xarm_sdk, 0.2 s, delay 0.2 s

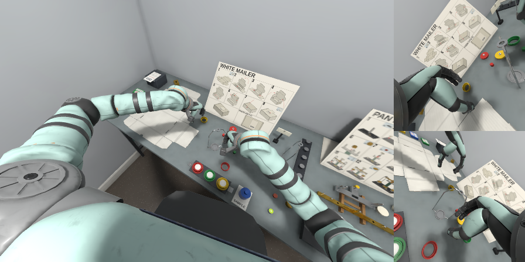R 393 -10 151, -6 13 -99, 96 29 -2, 30, tips 13 18 104, 18 59 105, 4 61 105. L 506 157 157, 0 0 -100, -89 45 0, 53, tips 13 -6 104, 17 -72 105, 3 -72 105. Base. Head 17 52. Camera 93 23 656, 55 18 -82, 29 -96 -2
right.set_servo_cartesian([393.2, -9.9, 150.6, -178.8, -7.9, 106.6])
right.set_gripper_position(314)
right.move_thumb(12.7, 17.8, 104.4)
right.move_index(17.7, 59.2, 105.3)
right.move_middle(3.7, 61.2, 105.3)
left.set_servo_cartesian([506.2, 156.5, 157.0, -179.9, 0.2, -116.9])
left.set_gripper_position(557)
left.move_thumb(12.5, -6.5, 104.4)
left.move_index(17.5, -71.6, 105.3)
left.move_middle(3.1, -72.3, 105.2)
base.move(0.0, 0.0, 0.0)
head.move(17.1, 51.6)

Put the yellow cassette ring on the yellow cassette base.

right.set_servo_cartesian([455.7, -93.5, 153.8, -178.9, -5.3, 96.3])
right.set_gripper_position(253)
right.move_thumb(12.7, 22.1, 104.5)
right.move_index(17.7, 56.3, 105.3)
right.move_middle(3.7, 58.7, 105.3)
left.set_servo_cartesian([506.4, 156.5, 156.9, -180.0, 0.2, -116.9])
left.set_gripper_position(562)
left.move_thumb(13.0, -6.0, 104.3)
left.move_index(17.4, -71.8, 105.3)
left.move_middle(3.2, -72.6, 105.2)
base.move(-0.1, 0.0, 0.0)
